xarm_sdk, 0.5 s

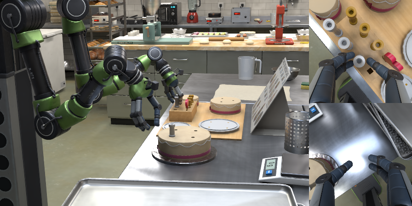R 520 -270 202, 30 -17 -94, -50 -87 0, 37, tips 0 -27 145, 12 27 146, -12 27 146. L 483 448 92, 22 28 -93, 71 -70 -4, 28, tips 0 23 145, 12 -22 147, -12 -22 146. Base. Camera 849 -1681 656, -21 94 -26, 98 21 -2
right.set_servo_cartesian([520.1, -270.4, 201.7, 179.9, -20.0, -29.9])
right.set_gripper_position(247)
right.move_thumb(0.0, -27.1, 145.3)
right.move_index(11.5, 26.6, 146.4)
right.move_middle(-11.5, 26.6, 146.4)
left.set_servo_cartesian([483.0, 448.3, 92.4, -177.5, -20.9, 44.7])
left.set_gripper_position(187)
left.move_thumb(0.0, 23.0, 145.2)
left.move_index(11.5, -21.5, 146.5)
left.move_middle(-11.5, -22.1, 146.2)
base.move(0.0, 0.0, 0.0)

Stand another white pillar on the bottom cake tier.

right.set_servo_cartesian([520.2, -270.2, 201.7, 179.9, -20.0, -29.9])
right.move_thumb(0.0, -27.4, 145.4)
right.move_index(11.5, 26.1, 147.0)
right.move_middle(-11.5, 26.1, 147.0)
left.set_servo_cartesian([482.8, 448.5, 85.7, -177.5, -21.0, 44.6])
left.set_gripper_position(133)
left.move_thumb(0.0, 19.1, 145.2)
left.move_index(11.5, -16.6, 146.5)
left.move_middle(-11.5, -18.1, 146.2)
base.move(0.0, 0.1, 0.0)
